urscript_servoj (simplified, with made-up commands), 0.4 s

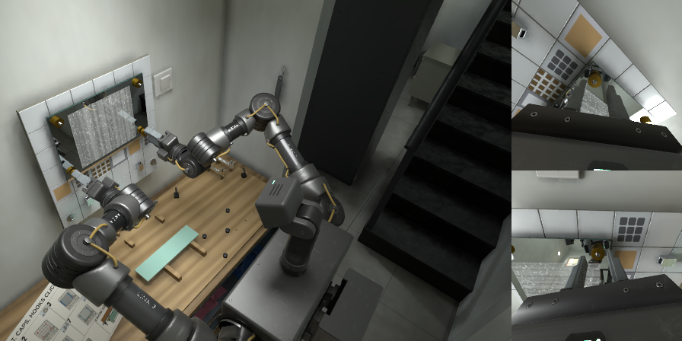R joints 116 26 -111 112 -66 -71 69, 697 -188 462, 100 -6 -1, -2 -25 -97, 37. L joints 119 11 -116 104 -60 -66 -65, 709 81 466, 100 -5 -1, 3 49 87, 37. Torso joints 762. Base. Camera -57 506 1315, 31 -64 -70, -84 -54 12
right: servoj([2.0256, 0.4504, -1.9349, 1.9562, -1.1587, -1.2456, 1.2119])
right: rq_move(169)
left: servoj([2.0825, 0.1990, -2.0254, 1.8114, -1.0421, -1.1588, -1.1258])
left: rq_move(170)
set_torso([0.762])
set_base([0.000, 0.000, 0.0000])

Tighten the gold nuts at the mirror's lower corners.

right: servoj([2.0727, 0.4516, -2.0665, 1.9046, -0.8585, -1.2084, 1.0127])
left: servoj([2.0963, 0.1897, -2.1113, 1.7541, -0.8470, -1.1250, -1.2413])
set_base([0.000, 0.000, 0.0002])
